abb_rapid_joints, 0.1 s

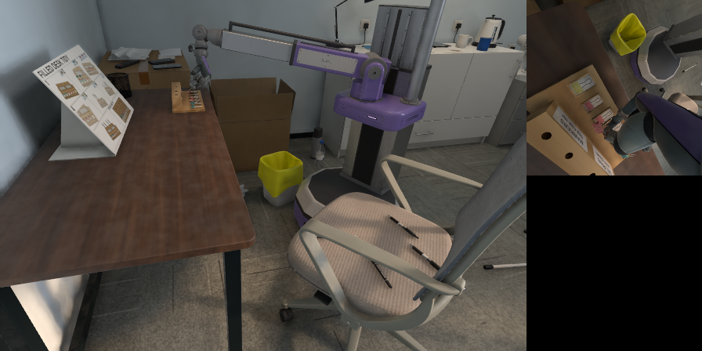R joints 49 98 294 22 -99 145, 643 -537 818, 78 9 -62, -61 33 -72, 0, tips 22 45 120, 21 57 121, 6 36 87, -9 31 78, -19 33 70. Torso joints 423. Base. Camera 1363 747 1229, -58 -63 -52, -75 66 3
MoveAbsJ [48.7,97.8,294.2,21.8,-99.1,145.1], vmax, fine, tool0;
g_MoveTo 0.0;
Set_thumb [22.4,44.9,119.8];
Set_index [21.2,56.7,121.4];
Set_middle [6.3,36.5,86.9];
Set_ring [-8.7,31.2,78.3];
Set_little [-18.6,32.6,70.4];
Set_torso [422.7];
Set_base [0.0,0.0,0.0];

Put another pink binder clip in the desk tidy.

MoveAbsJ [51.2,97.9,292.0,21.7,-99.5,144.1], vmax, fine, tool0;
Set_thumb [23.5,51.3,116.9];
Set_index [21.1,51.3,120.1];
Set_middle [6.1,36.5,86.4];
Set_ring [-8.7,31.0,77.9];
Set_little [-17.4,32.9,71.3];
Set_base [10.0,3.6,1.6];
